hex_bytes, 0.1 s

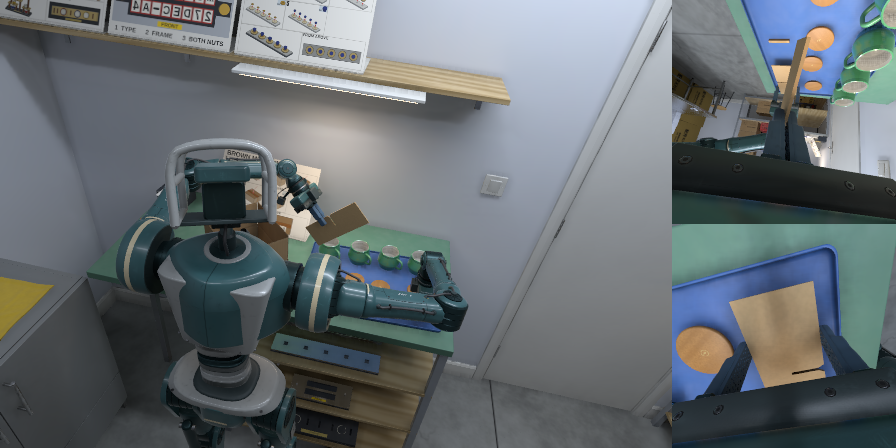R 390 1067 1013, 0 100 -1, -15 -1 -99, 79. L 39 828 1139, 64 71 -30, 43 0 90, 2. Base. Camera 1104, 6 59 81, 100 -10 0

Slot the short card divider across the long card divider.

7BA7906F4800800800589800800800800800800FFF800800800
